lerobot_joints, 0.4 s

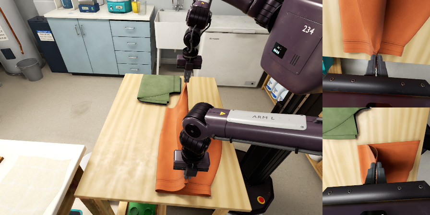R joints 113 48 -118 118 -74 9 82, 416 -199 1030, 0 -1 -100, -97 25 0, 2. L joints 88 37 -109 82 -69 1 31, 525 219 909, 0 0 -100, -97 25 0, 3. Torso joints 809. Base. Camera 675 489 1505, -14 -72 -68, -98 18 1
{"right_j1.pos": 113.5, "right_j2.pos": 47.7, "right_j3.pos": -117.6, "right_j4.pos": 117.8, "right_j5.pos": -74.5, "right_j6.pos": 9.1, "right_j7.pos": 82.1, "right_grip.pos": 2, "left_j1.pos": 87.8, "left_j2.pos": 37.0, "left_j3.pos": -109.3, "left_j4.pos": 81.7, "left_j5.pos": -69.5, "left_j6.pos": 1.2, "left_j7.pos": 30.9, "left_grip.pos": 3, "t1.pos": 808.6, "forward.pos": 0.0, "left.pos": 0.0, "turn_left.pos": 0.0}

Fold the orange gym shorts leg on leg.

{"right_j1.pos": 113.7, "right_j2.pos": 47.9, "right_j3.pos": -117.5, "right_j4.pos": 118.2, "right_j5.pos": -74.6, "right_j6.pos": 9.1, "right_j7.pos": 82.4, "right_grip.pos": 0, "left_j1.pos": 87.9, "left_j2.pos": 37.4, "left_j3.pos": -109.2, "left_j4.pos": 82.3, "left_j5.pos": -69.6, "left_j6.pos": 1.0, "left_j7.pos": 31.1, "left_grip.pos": 4, "t1.pos": 808.6, "forward.pos": -5.6, "left.pos": 0.6, "turn_left.pos": 0.0}
